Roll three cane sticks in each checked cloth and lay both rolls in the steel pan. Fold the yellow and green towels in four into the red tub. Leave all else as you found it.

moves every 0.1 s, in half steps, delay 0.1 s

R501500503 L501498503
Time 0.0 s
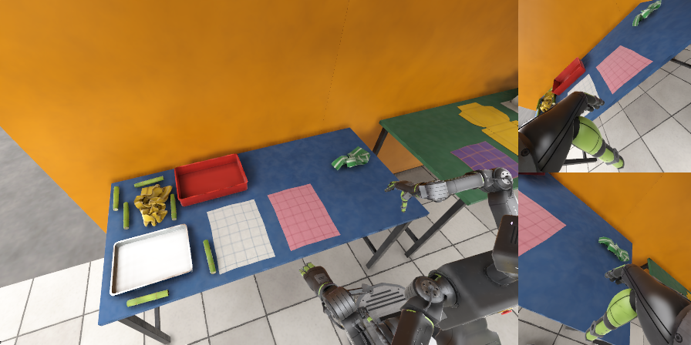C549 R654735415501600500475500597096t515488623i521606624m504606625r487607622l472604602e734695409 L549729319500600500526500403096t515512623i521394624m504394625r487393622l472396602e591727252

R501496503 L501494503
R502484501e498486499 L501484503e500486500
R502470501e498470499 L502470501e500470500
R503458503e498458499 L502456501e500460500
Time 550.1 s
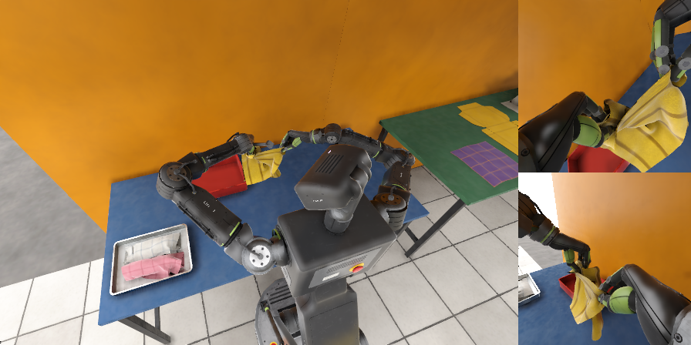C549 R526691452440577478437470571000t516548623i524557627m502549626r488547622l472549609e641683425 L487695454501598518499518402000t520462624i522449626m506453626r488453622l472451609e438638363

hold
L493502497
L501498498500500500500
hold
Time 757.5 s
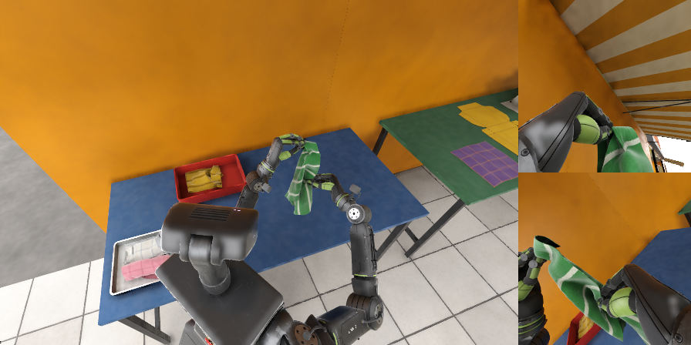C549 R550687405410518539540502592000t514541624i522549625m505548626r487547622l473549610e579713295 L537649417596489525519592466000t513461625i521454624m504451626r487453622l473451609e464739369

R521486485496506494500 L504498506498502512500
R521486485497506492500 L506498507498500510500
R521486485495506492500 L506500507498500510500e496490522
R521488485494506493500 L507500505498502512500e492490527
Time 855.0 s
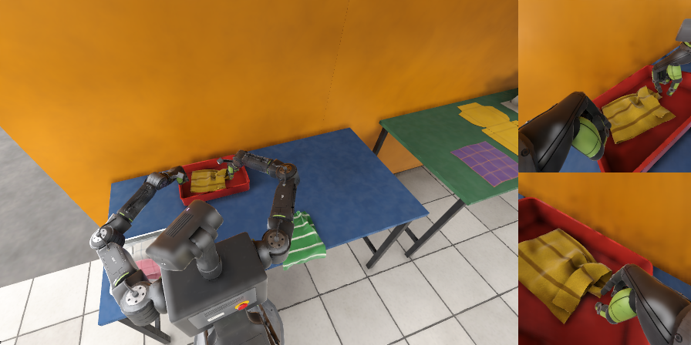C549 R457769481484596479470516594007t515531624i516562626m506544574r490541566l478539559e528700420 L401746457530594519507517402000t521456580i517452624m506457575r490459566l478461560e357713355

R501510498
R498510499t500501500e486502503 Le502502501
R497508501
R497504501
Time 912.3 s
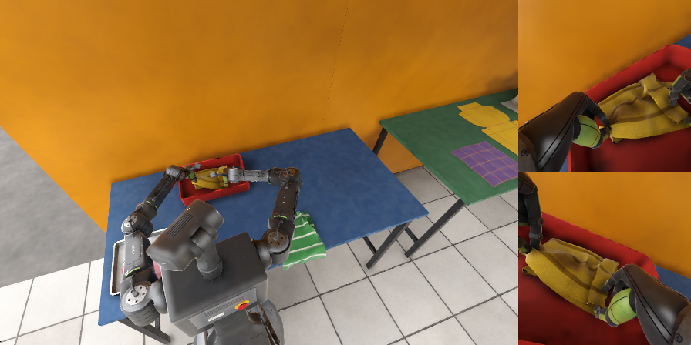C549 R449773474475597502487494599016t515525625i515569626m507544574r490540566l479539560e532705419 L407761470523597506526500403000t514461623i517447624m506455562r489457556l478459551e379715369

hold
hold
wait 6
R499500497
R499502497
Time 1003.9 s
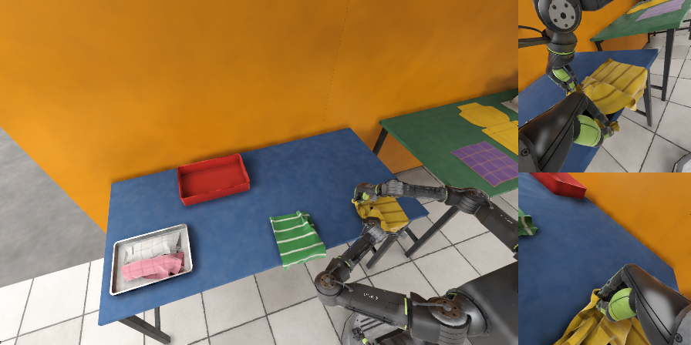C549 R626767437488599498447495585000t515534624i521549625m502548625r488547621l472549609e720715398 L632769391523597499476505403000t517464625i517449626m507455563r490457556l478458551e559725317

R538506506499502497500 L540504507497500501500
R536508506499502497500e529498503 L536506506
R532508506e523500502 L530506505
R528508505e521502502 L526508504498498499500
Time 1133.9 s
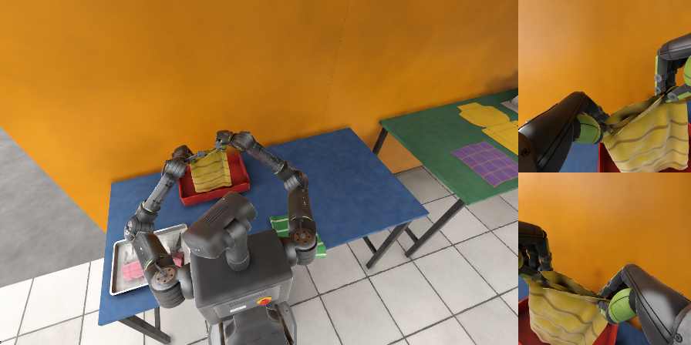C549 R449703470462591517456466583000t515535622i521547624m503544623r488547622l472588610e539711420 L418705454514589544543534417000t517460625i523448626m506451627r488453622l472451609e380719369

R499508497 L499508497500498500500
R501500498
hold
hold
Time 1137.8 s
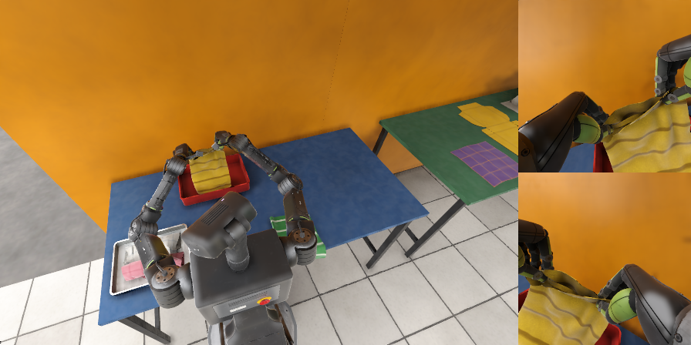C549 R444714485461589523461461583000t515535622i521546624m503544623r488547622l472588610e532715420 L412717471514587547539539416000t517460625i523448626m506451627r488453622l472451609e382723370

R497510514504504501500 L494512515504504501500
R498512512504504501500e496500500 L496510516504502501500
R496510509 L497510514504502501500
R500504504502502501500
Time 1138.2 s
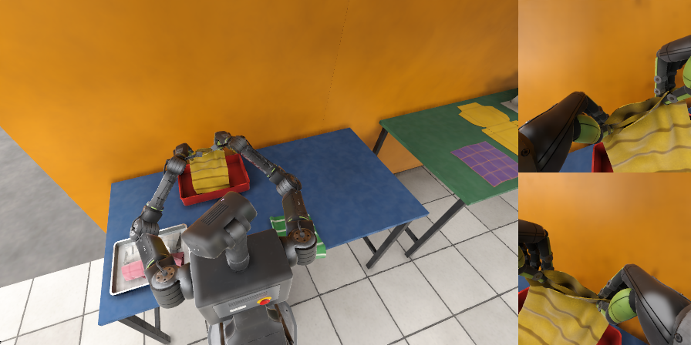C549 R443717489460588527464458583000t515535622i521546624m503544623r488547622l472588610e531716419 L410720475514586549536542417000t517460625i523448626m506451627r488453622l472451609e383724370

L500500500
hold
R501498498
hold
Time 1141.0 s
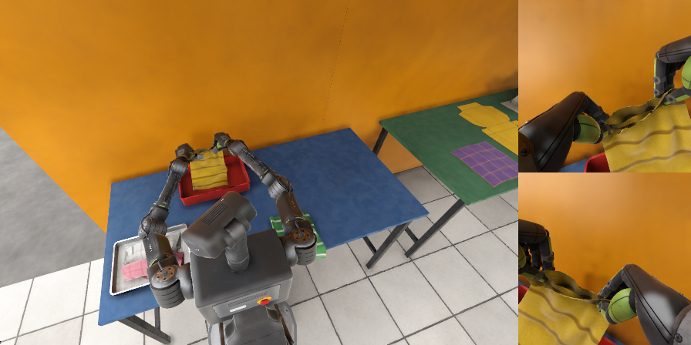C549 R438730504456584533465450579000t515535623i521546624m503544623r488547622l472588610e522720418 L405733491511582556534550420000t517460625i523448626m506451627r488453622l472451609e389727373

R500520504504504501500 L496518509
R501520503504504501500 L500520506502504501500
R500520500502504501500 L500520506502504501500
R500520500502504501500 L499520504502504501500
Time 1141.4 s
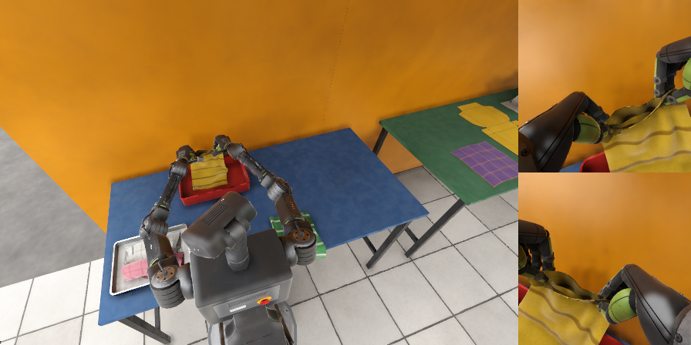C549 R438735506457583536467448579000t515535623i521546624m503544623r488547622l472588610e521722417 L405737493512581557532551420000t517460625i523448626m506451627r488453622l472451609e390728373

R500518500 L499518502
R503512499501502503500 L500510500502502501500
hold
L501496498
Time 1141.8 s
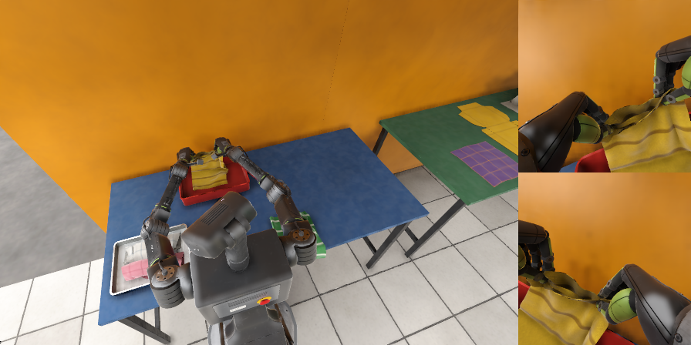C549 R438739506456582538470447579000t515535623i521546624m503544623r488547622l472588610e520725416 L404742494513581558530553420000t517460625i523448626m506451627r488453622l472451609e391729373

R501496498
hold
hold
hold
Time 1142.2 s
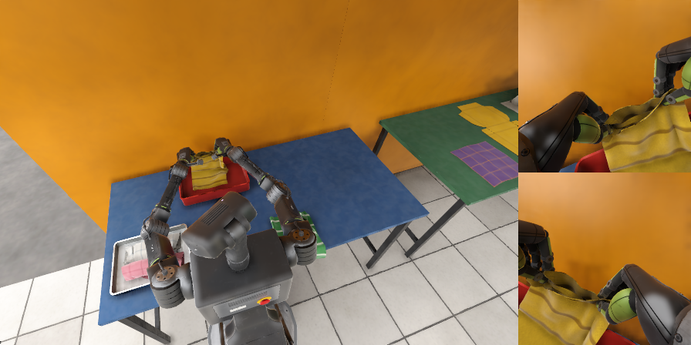C549 R438739506456582538470447579000t515535623i521546624m503544623r488547622l472588610e520725416 L404741494513581558530553420000t517460625i523448626m506451627r488453622l472451609e391729373

hold
L503496497
hold
L503496497
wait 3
R503500493498502499500 L502502494497500501500
R505504487496504499500 L502506490497502501500
R505510483496504499500 L501508486496504499500
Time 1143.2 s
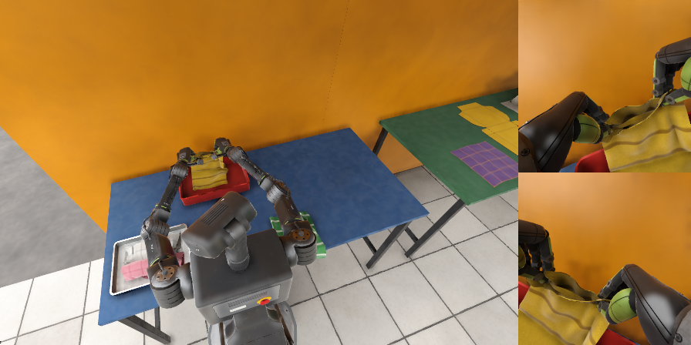C549 R438739506457582538470448580000t515535623i521546624m503544623r488547622l472588610e520725416 L404742494512581557530552420000t517460625i523448626m506451627r488453622l472451609e391729373

R505512481496504499500 L502510484496504499500
R506514479496504499500 L502514484496502500500
R507516477494504498500e510510497 L505516483494502500500
R506522472492504499500e511510498 L504518478492504499500
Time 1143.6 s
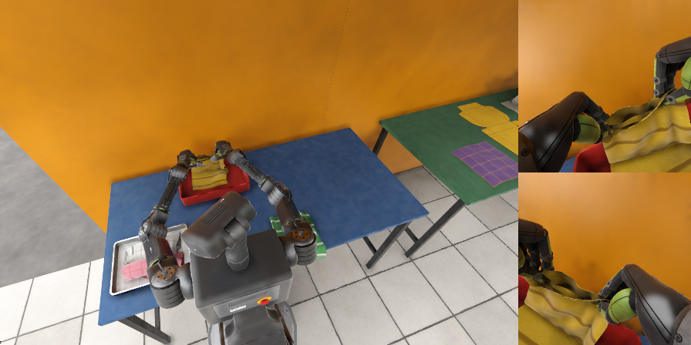C549 R439742502459584537472450582000t515535623i521546624m503544623r488547622l472588610e522728415 L405744491514583555528550418000t517460625i523448626m506451627r488453622l472451609e389730371

R507524471490504498500e510514495 L506522474492504499500
R509528467490504498500 L507530471490504498500
R510532463490502498500 L509532467488504498500
R511534461490504498500 L509532467490504498500
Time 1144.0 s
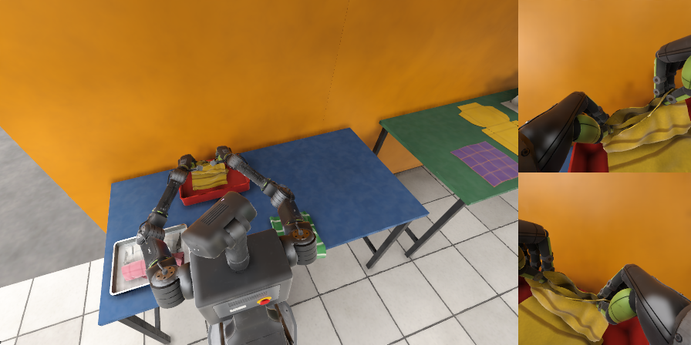C549 R440748496461586532474456586000t515535622i521546624m503544623r488547622l472588610e525732414 L406750486516586549526544414000t517460625i523448626m506451627r488453622l472451609e386732368

R512534464488504498500 L510532468490504498500
R511532466487502499500 L508530469488504498500
R510530468487502499500 L509528471487504499500
R510530469488504498500 L508528473487504499500
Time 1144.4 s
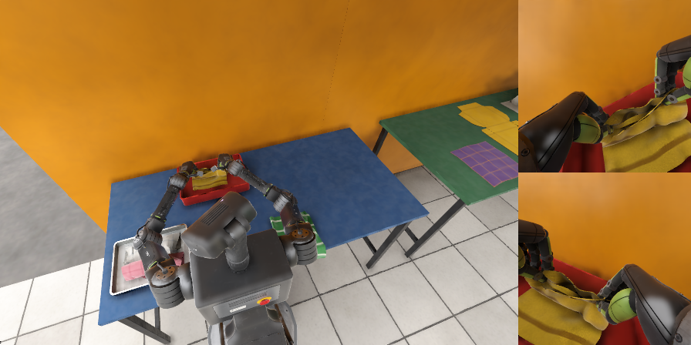C549 R442756488463589526476464590000t515535622i521546624m503544623r488547622l472588610e528738411 L408758479519589541524536410000t517460625i523448626m506451627r488453622l472451609e383735364

R509528471488502498500 L508526473488502498500
R508526473488502498500 L507524477488502498500
R509522478488502498500 L508522480487504499500
R505520481490502498500 L507518483489502500500
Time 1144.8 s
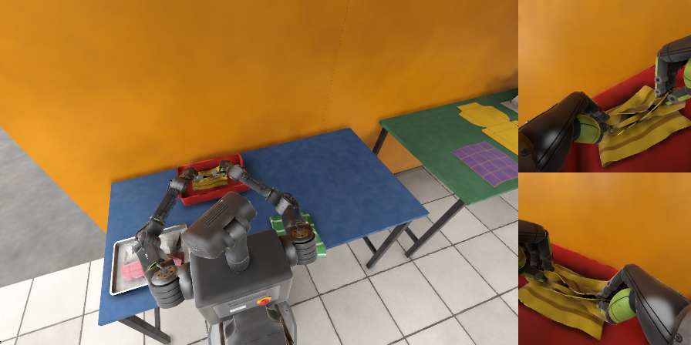C549 R444764481465592517478474594000t515535622i521547624m503544623r488547622l472588610e530742409 L409765473521593531522526406000t517460625i523448626m506451627r488453622l472451609e382736362

R507516483492502499500 L506514485492502499500
R506512485494500500500 L505512487494502500500
R505512487494500500500 L504510489494500500500
R504510489494502500500 L504508491494500500500
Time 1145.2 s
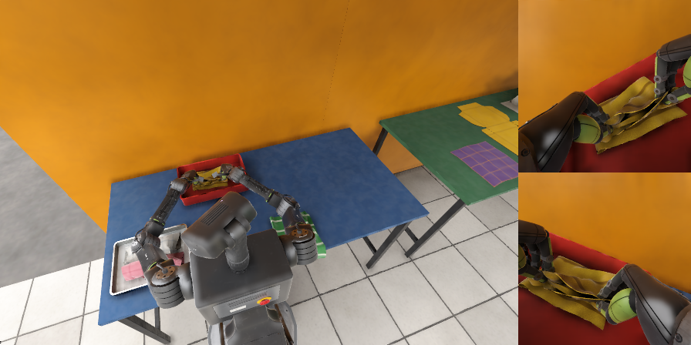C549 R445767478466593512478479595000t515535622i521547624m503544623r488547622l472588610e531743408 L410768470522594525521520404000t517460625i523448626m506451627r488453622l472451609e382737362

R504506491494502500500 L503506493494502498500
R502502494
L501498498
R501498498
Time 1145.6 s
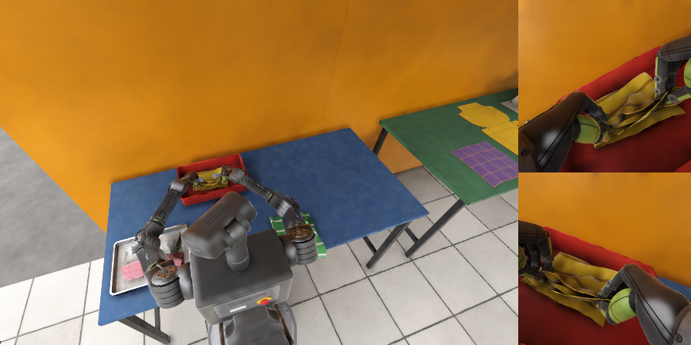C549 R446769476466594509479483596000t515535622i521547624m503544623r488547622l472588610e531744408 L411770469523595522521517404000t517460625i523448626m506450627r488453622l472451609e382737362

hold
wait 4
R502500494498502499500 L501500496499502502500
R504502491497504501500 L502500494497504501500
R502502490497506501500 L501500496497504501500
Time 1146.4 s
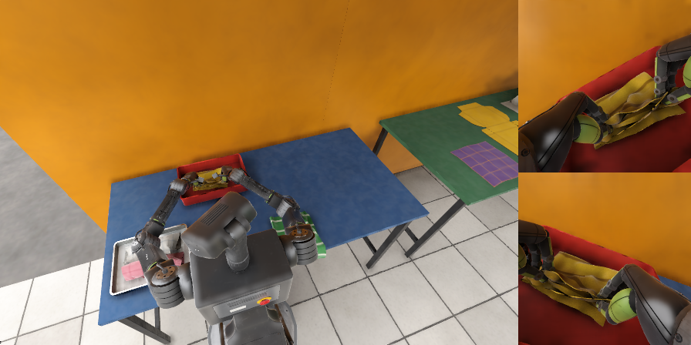C549 R446770475466594509481484597000t515535622i521547624m503544623r488547622l472588610e531744408 L411770468523595521519516403000t517460625i523448626m506450627r488453622l472451609e382737362

R504502491497506501500 L501502496497504503500
R502504488497506501500 L502502494497506503500
R504504491497506501500 L500502494497506501500e497490503
hold
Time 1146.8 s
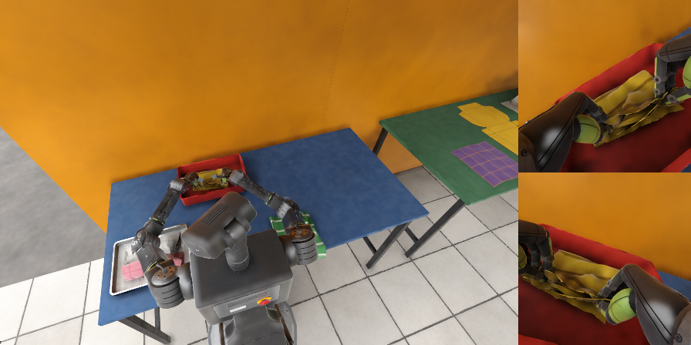C549 R446771474465593509485485598000t516535622i521547624m503544623r488547622l472588610e531746407 L411771467523596518515514402000t517459625i523448626m506450627r488453622l472451609e381735362

R501498496
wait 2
Rt503527489i498482491 Lt503464481i496522490
Rt502518494i499492496m501500499r500504500 Lt501476488i497512494m498505495r499493500l499495501
Rt500501499i500510501m500515502r499512501l501490501 Lt499500497i499494499m498487500r499485501l498485502
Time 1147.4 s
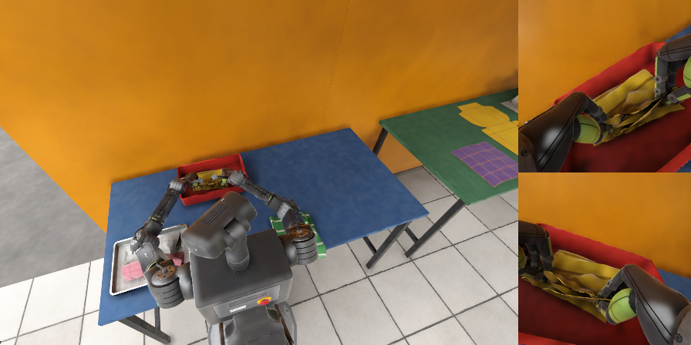C549 R446771473465593509485486598000t516536623i521547624m503544624r488547622l472588610e531746407 L411771467523596518515514402000t517459625i522448626m506450627r488453622l472451609e381735362

Rt500488501i500521501m499524502r499522501l501489500 Lt499518500i499482500m498479499r500477500l500479501
Rt500484502i500521501m500520501r500520500l501488500 Lt499522500i499482500m500479499r500482500
Rt500485502i500519500m501515500r500513499 Lt500521501i499484499m500486499r501491499
Rt499494501i500508500m501507500r501507499l500497499 Lt500509500i500494499m500495499r501494499l501493499
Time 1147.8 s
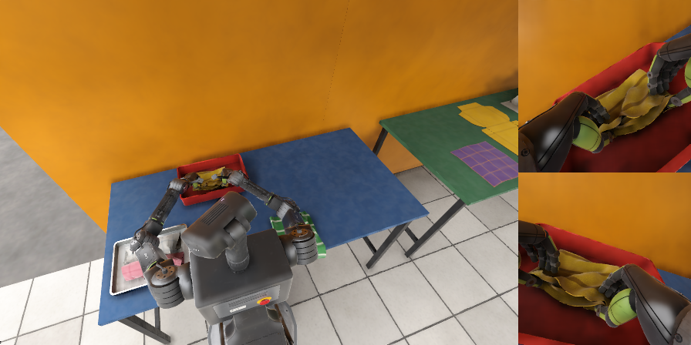C549 R446771473465593509486486598026t515525624i521567626m503566625r487568622l473575611e531746407 L411771467523596518515514402029t515475624i521431626m504430625r487431622l471430610e381735362

Rr500503500l499500499 Lt500502500m500499500
Ri500499500 Lr500497500l501497499
Rl500501499 Lt500499500
hold
hold
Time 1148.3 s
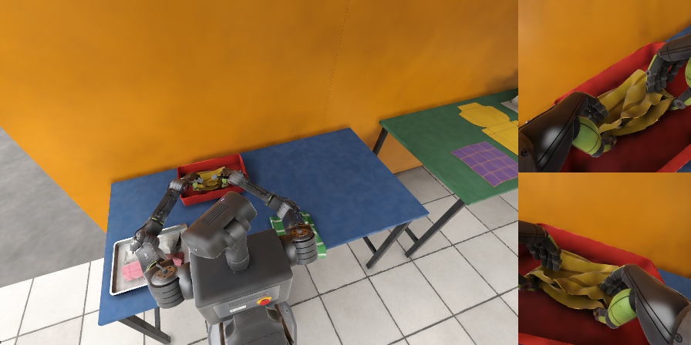C549 R446771473465593509486486598034t515522624i521571626m504571625r487572622l473574609e531746407 L411771467523596518515514402037t515479624i521428625m504428625r488427622l473425609e381735362

hold
R501498496
L503498497
hold
R503498497 L501498496
R502496494 L502496494
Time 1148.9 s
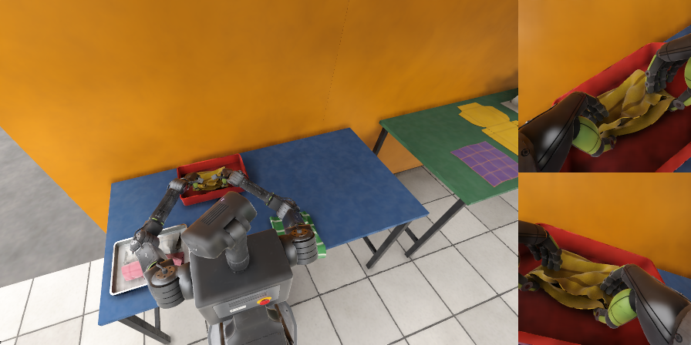C549 R446771473465593509485486598034t515522624i521571626m504571625r487572622l473574609e531746407 L411771467523596518515514402037t515479624i521428625m504428625r488427622l473425609e381735362

R502496494 L503496493
R502496494 L503496493
R502496494 L503496493
R502496494 L503496493
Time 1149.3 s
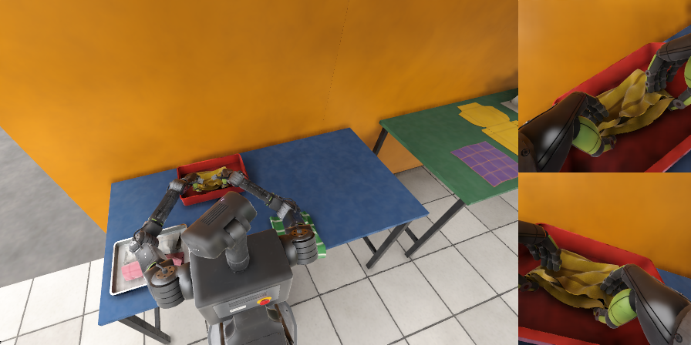C549 R446771472465593509485486598034t515522624i521571626m504571625r487572622l473574609e532746406 L411771466523596518515515402037t515479624i521428625m504428625r488427622l473425609e380735361

R502496494 L503496493
hold
R503498497
hold
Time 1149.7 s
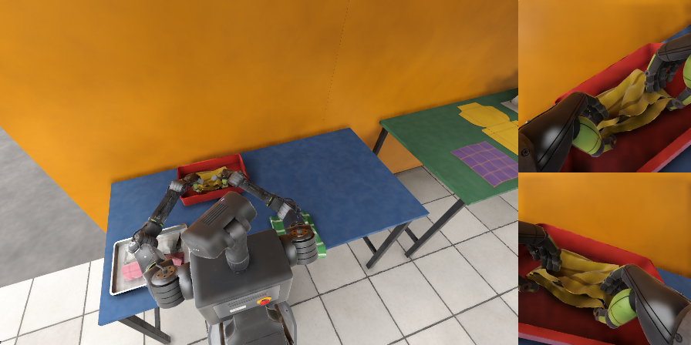C549 R447770472465593509486486598034t515522624i521571626m504571625r487572622l473574609e532746406 L412771465523596518515515402037t515479624i521428625m504428625r487427622l473425609e380736361

hold
R501494496 L505494493
R503488493 L504490489
R503482493 L502484488
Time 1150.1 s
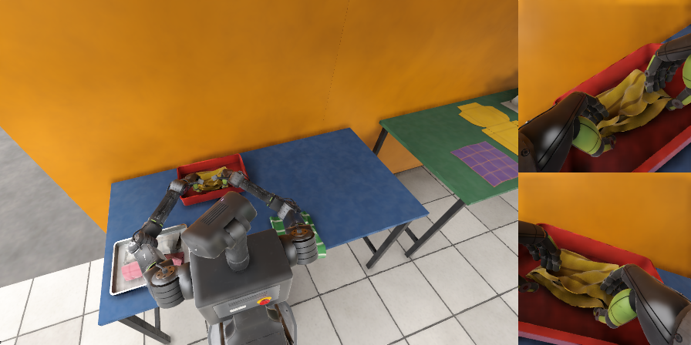C549 R447770471465593509485486598034t515522624i521571626m504571625r487572622l473574609e533746406 L412770464522596518515514402037t515479624i521428625m504428625r487427622l473425609e379736360

R503478493 L504478491
R502470494e502484511 L504470491
R502462494 L504460489
R504454495 L504452489
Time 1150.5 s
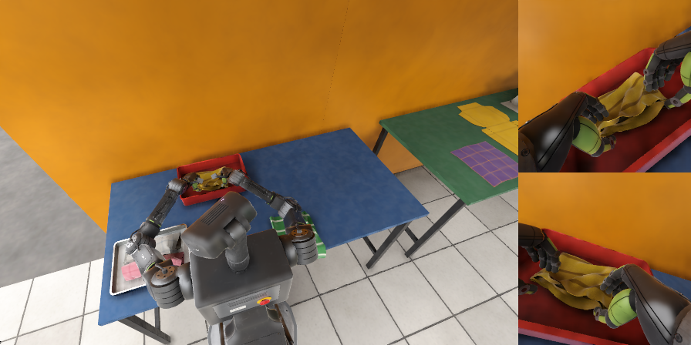C549 R447764470465593509486486598034t515522624i521571626m504571625r487572622l473574609e533744408 L412764462523596518515515402037t515479624i521428625m504428625r488427622l473425609e378734360

R504448495500498500500 L504448491
R503448497503494497500 L502450490501496503500
R507454498507492494500 L501452487503494503500
R511454498508490495500 L497454486505494504500
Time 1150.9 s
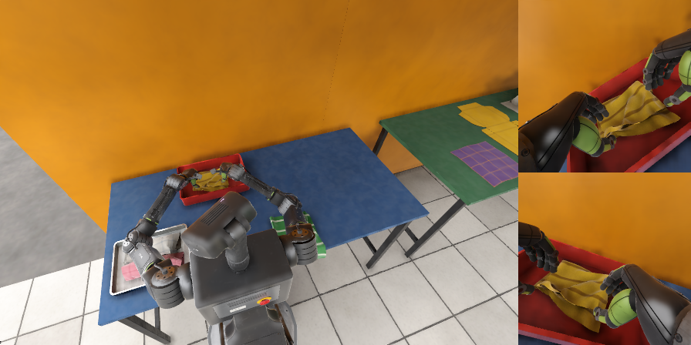C549 R448753470467594510482484597034t515522624i521571626m504571625r487572622l473574609e533740411 L413754460521596519517516403037t515479624i521428625m504428625r487427622l473425609e376731360

R516456498508488495500 L493456484507494505500
R522456500508488495500 L487456484507492505500
R525456501509490493500 L485458483506492502500e484482492
R528456505509490493500 L482458485506494502500
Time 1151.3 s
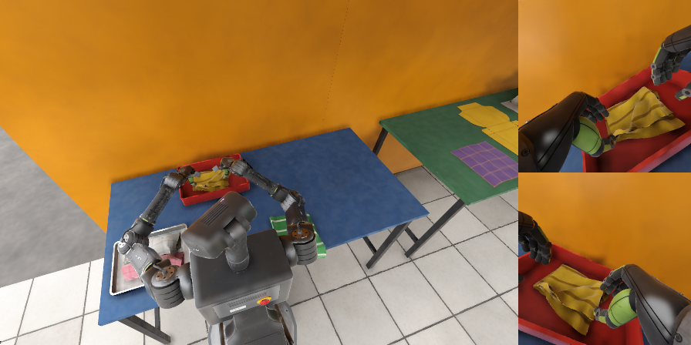C549 R451746470470595513474479594034t515522624i521571626m504571625r487572622l473574609e536737412 L410746458517595524521521405037t515479624i521428625m504428625r487427622l473425609e374729358

R528460505507490494500 L481462484505494504500
R519474501503492497500 L489474489503496503500
hold
hold
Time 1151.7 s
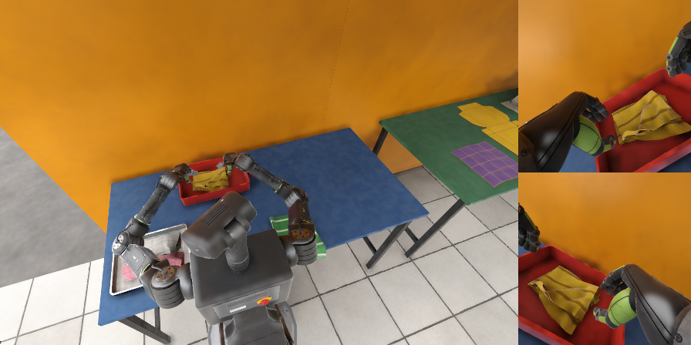C549 R456739471473595515467476591034t515522624i521571626m504571625r487572622l473574609e541733414 L407739456514595528524524406037t515479624i521428625m504428625r487427622l473425609e371726356

hold
hold
hold
B497497500
B491493500
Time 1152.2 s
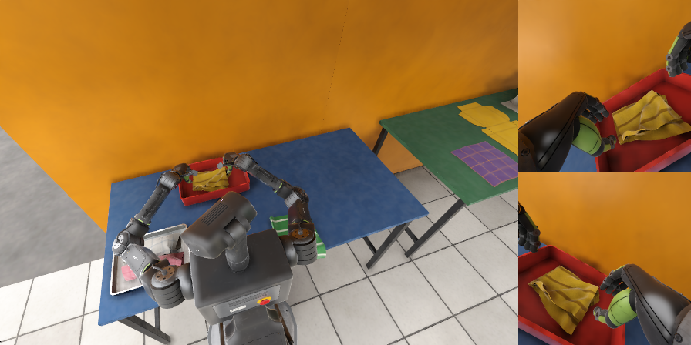C549 R456739471473595515467476592034t515522624i521571626m504571625r487572622l473574609e541733414 L407739456514595528524524406037t515479624i521428625m504428625r487427622l473425609e371726356

B484488501
L507494494 B478483501
B472478502
B466473502
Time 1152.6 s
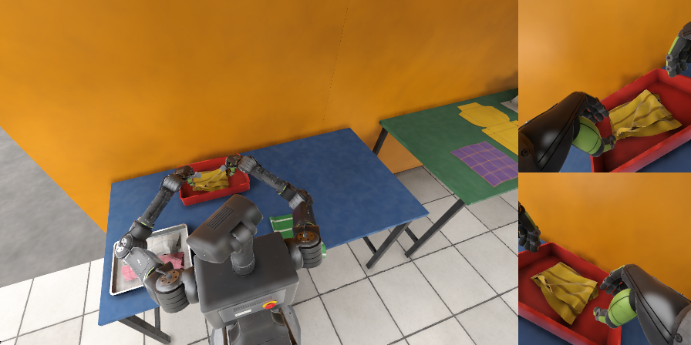C549 R463739465473595515467476591034t515522624i521571626m504571625r487572622l473574609e550733407 L414739450514595528524524406037t515479624i521428625m504428625r487427622l473425609e380726349

B461470502
B457467502
B453464502
B450461502
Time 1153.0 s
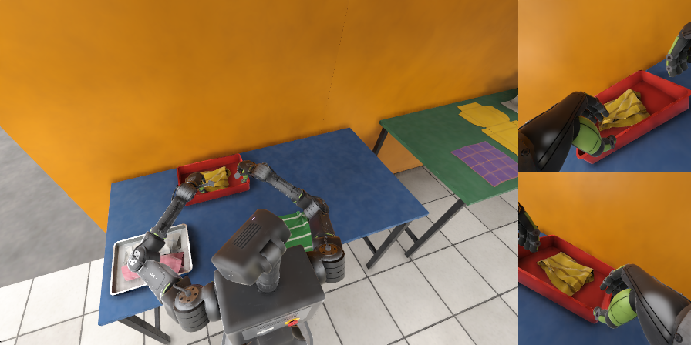C549 R478739454473595514467476591034t515522624i521571626m504571625r487572622l473574609e563733398 L429739439514595528525524406037t515479624i521428625m504428625r487427622l473425609e394726339

B448459502
B446457503
B445456503
B445456503
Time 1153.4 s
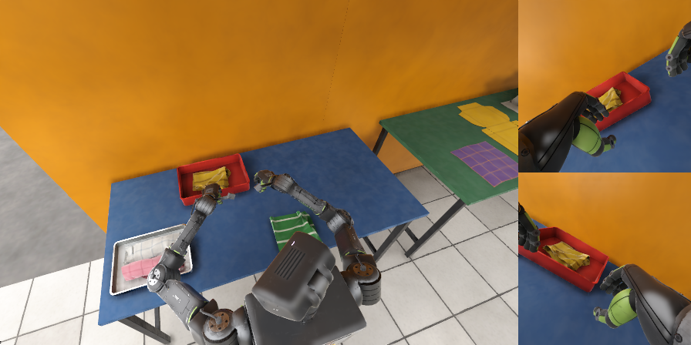C549 R501739437472595514466476591034t515522624i521571626m504571625r487572622l473574609e586733382 L452739422514595528526524406037t515479624i521428625m504428625r487427622l473425609e417726322

B445457503
B446458503
B448460502
B451462502
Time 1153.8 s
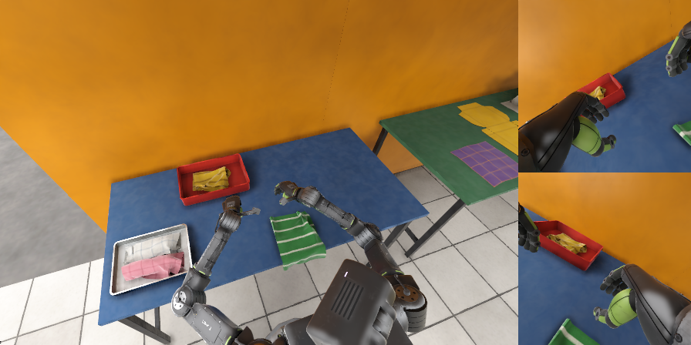C549 R528739418472595514465476591034t515522624i521571626m504571625r487572622l473574609e616733361 L479739401514595528527524407037t515479624i521428625m504428625r487427622l473425609e448726299

B455465502
B459468502
B463471502
B468475502
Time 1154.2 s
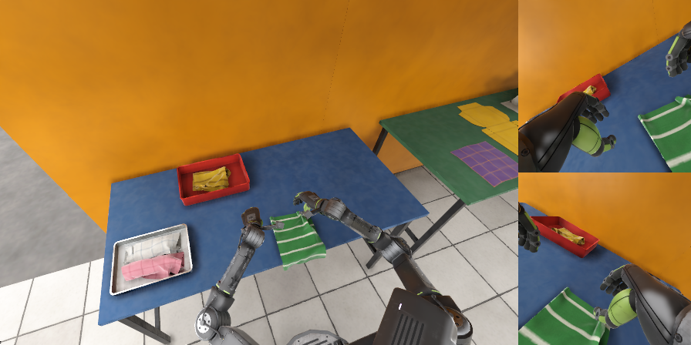C549 R545739406472595514465476591034t515522624i521571626m504571625r487572622l473574609e631733351 L497739389513595528527524407037t515479624i521428625m504428625r487427622l473425609e463726289

B474480502
B481485501
B487489500
B493494500
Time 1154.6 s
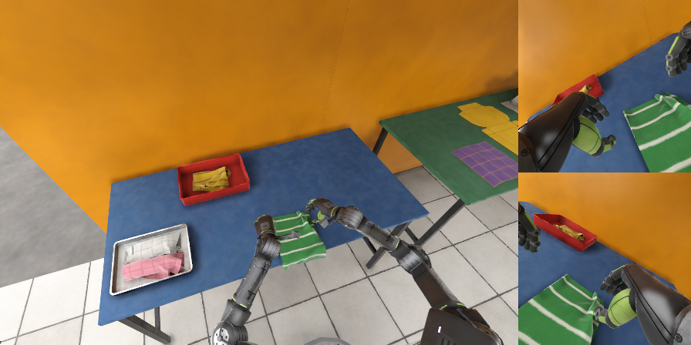C549 R558739397472595514464476590034t515522624i521571626m504571625r487572622l473574609e645733342 L510739380513595528528524407037t515479624i521428625m504428625r487427622l473425609e477726279

hold
hold
hold
hold
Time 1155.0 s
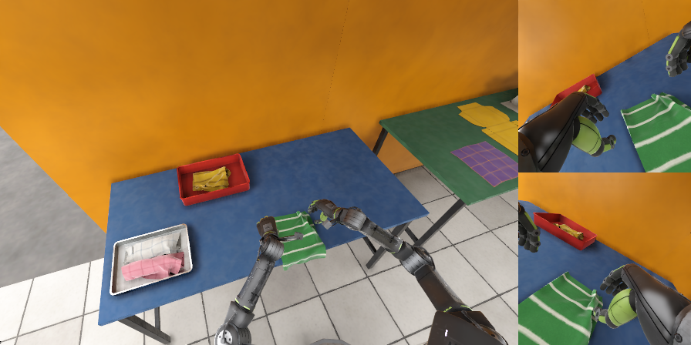C549 R558739396472595514464477590034t515522624i521571626m504571625r487572622l473574609e645733342 L510740379513595528528524407037t515479624i521428625m504428625r487427622l473425609e478726279

hold
hold
hold
hold
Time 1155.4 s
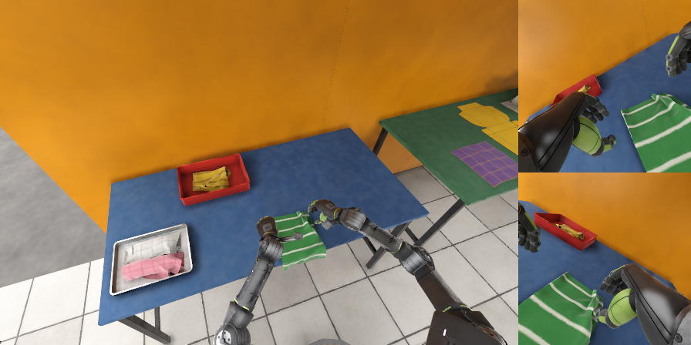C549 R559739396472595514464476590034t515522624i521571626m504571625r487572622l473574609e645733342 L510739379513595528528524407037t515479624i521428625m504428625r487427622l473425609e477726279

hold
hold
R511500478509502504500t500489500i500512500m500512500r500511500l500511500 L512498479509500504500t500508500i500492500m500492500r500492500l500492500
R520500460519502507500t500484500i500516500m500516500r500516500l500515500 L523500462517498505500
R525500452520502508500r500513500 L529500453522498504500
